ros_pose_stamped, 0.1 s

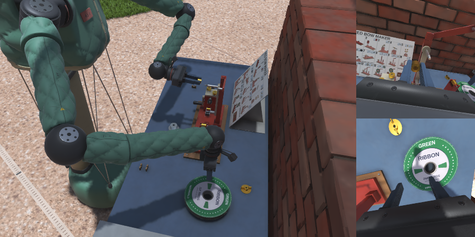R 781 -412 142, 4 0 -100, 0 -100 0, 66. L 655 -7 291, 99 -3 -11, -3 -100 -3, 21. Base. Camera 801 -1126 1131, -15 70 -70, 98 22 0
right_pose: {position: {x: 0.7815, y: -0.4116, z: 0.1423}, orientation: {x: -1.000, y: 0.001, z: -0.019, w: 0.002}}
right_gripper: {position: 0.0657}
left_pose: {position: {x: 0.6547, y: -0.0072, z: 0.2914}, orientation: {x: -0.744, y: 0.021, z: -0.668, w: 0.000}}
left_gripper: {position: 0.0206}
base: {forward: 0.0000, left: 0.0000, turn_left: 0.000}

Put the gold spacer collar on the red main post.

right_pose: {position: {x: 0.7868, y: -0.4131, z: 0.1296}, orientation: {x: -1.000, y: 0.001, z: -0.001, w: 0.001}}
left_pose: {position: {x: 0.6446, y: -0.0464, z: 0.2983}, orientation: {x: -0.711, y: 0.001, z: -0.703, w: -0.002}}
left_gripper: {position: 0.0000}
base: {forward: 0.0002, left: 0.0000, turn_left: 0.000}
